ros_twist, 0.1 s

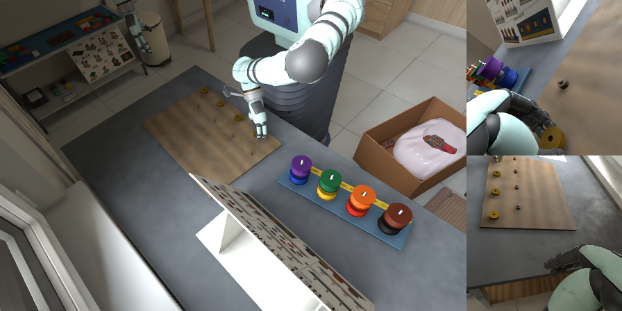R 423 -367 901, -45 -3 -89, 64 69 -34, 81, tips 13 -10 103, 18 89 104, 3 90 105. L 399 174 764, 0 0 -100, -36 -93 0, 20, tips 13 -23 104, 20 -56 105, 6 -55 105. Base. Camera 873 617 1500, -38 -47 -80, -72 70 -7

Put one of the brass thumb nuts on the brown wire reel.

right_twist: {linear: {x: 0.000, y: 0.000, z: 0.000}, angular: {x: 0.00, y: 0.00, z: 0.00}}
right_gripper: {position: 0.081}
right_thumb: {thumb_x: 0.000, thumb_y: 0.000, thumb_z: 0.000}
right_index: {index_x: 0.000, index_y: 0.000, index_z: 0.000}
right_middle: {middle_x: 0.000, middle_y: 0.000, middle_z: 0.000}
left_twist: {linear: {x: 0.107, y: 0.095, z: 0.071}, angular: {x: 0.00, y: 0.00, z: 0.00}}
left_gripper: {position: 0.005}
left_thumb: {thumb_x: 0.000, thumb_y: 0.000, thumb_z: 0.000}
left_index: {index_x: 0.000, index_y: 0.000, index_z: 0.000}
left_middle: {middle_x: 0.000, middle_y: 0.000, middle_z: 0.000}
cmd_vel: {linear: {x: 0.000, y: 0.000}, angular: {z: 0.00}}
